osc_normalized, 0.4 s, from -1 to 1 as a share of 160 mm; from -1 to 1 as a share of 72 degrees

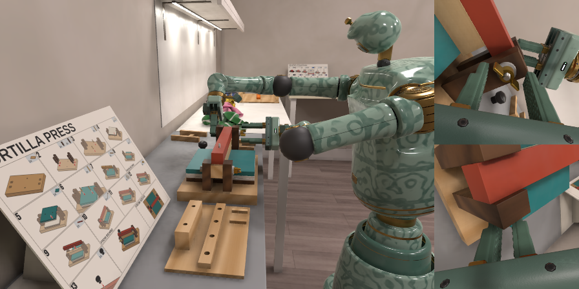R 662 8 121, -1 64 -76, -1 76 64, 14. L 549 6 121, 100 1 -1, 1 -63 78, 44. Base. Camera 499 1071 397, 13 -95 -29, -99 -14 -1

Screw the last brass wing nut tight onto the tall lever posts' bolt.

[0.000, 0.000, 0.000, 0.000, 0.000, 0.000, 1.00, 0.000, -0.001, 0.007, -0.371, -0.006, 0.001, 1.00, 0.000, 0.000, 0.000]
